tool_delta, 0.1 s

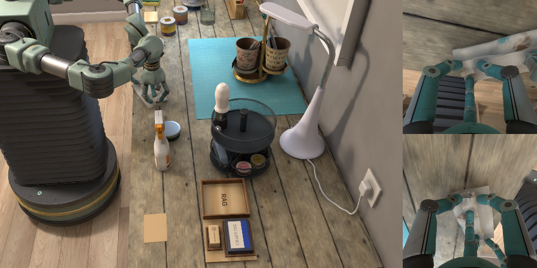R -183 1036 1294, 0 100 0, -97 0 23, 31, tips 0 -24 147, 20 12 146, -20 11 147. L -249 1035 1412, 0 100 0, 73 0 -69, 31, tips 0 23 147, 20 -12 147, -21 -12 147. Base. Camera 1065, 0 69 72, 100 0 0

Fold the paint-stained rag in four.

R501501492500500500499t500500500i500500500m500500500 L499500491500500500499t500500500i499500500m500500500 B500500500
